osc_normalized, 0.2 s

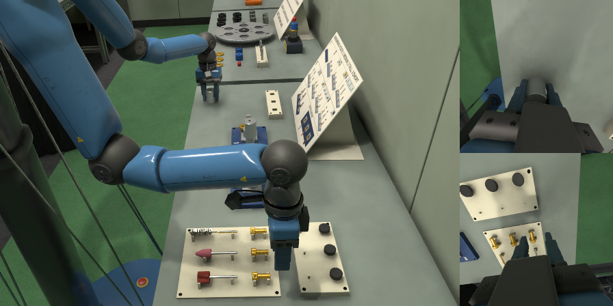R 444 -426 118, 0 0 -100, -26 -97 0, 36. L 485 474 24, 0 0 -100, 93 -36 0, 38. Base. Camera 257 -886 707, 17 80 -57, 97 -24 -5

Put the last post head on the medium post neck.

[0.000, 0.000, 0.000, 0.000, 0.000, 0.000, 0.23, 0.025, -0.111, 0.078, -0.001, 0.000, -0.263, 1.00, 0.000, 0.000, 0.000]
